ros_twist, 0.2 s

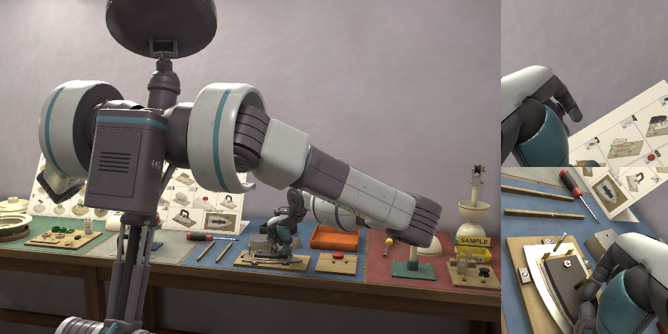R 636 -115 37, 0 -2 -100, 66 76 -1, 0, tips 24 46 134, 27 71 136, 9 54 93. L 845 301 343, 36 5 -93, -93 -10 -36, 39, tips 22 -17 145, 22 -99 147, 9 -54 92. Base. Camera -988 -625 677, 92 35 -20, 35 -93 0

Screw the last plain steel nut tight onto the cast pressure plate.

right_twist: {linear: {x: 0.002, y: 0.002, z: 0.000}, angular: {x: 0.01, y: 0.02, z: 0.42}}
right_gripper: {position: 0.000}
right_thumb: {thumb_x: 0.007, thumb_y: 0.019, thumb_z: -0.013}
right_index: {index_x: 0.004, index_y: -0.018, index_z: -0.012}
right_middle: {middle_x: 0.000, middle_y: 0.000, middle_z: -0.014}
left_twist: {linear: {x: 0.000, y: 0.000, z: 0.000}, angular: {x: 0.00, y: 0.00, z: 0.00}}
left_gripper: {position: 0.039}
left_thumb: {thumb_x: 0.000, thumb_y: 0.000, thumb_z: 0.000}
left_index: {index_x: 0.000, index_y: 0.000, index_z: 0.000}
left_middle: {middle_x: 0.000, middle_y: 0.000, middle_z: 0.000}
cmd_vel: {linear: {x: 0.000, y: 0.000}, angular: {z: 0.00}}
